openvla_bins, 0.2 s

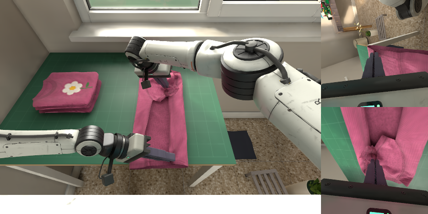R 22 -101 673, 34 26 90, -93 -7 37, 2. L 33 170 502, 82 33 48, -58 46 67, 3. Base. Head 0 55. Camera 1295, 0 -57 -82

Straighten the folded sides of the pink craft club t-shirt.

126 128 128 130 124 128 2 127 128 128 128 128 128 0 128 128 128 128 128
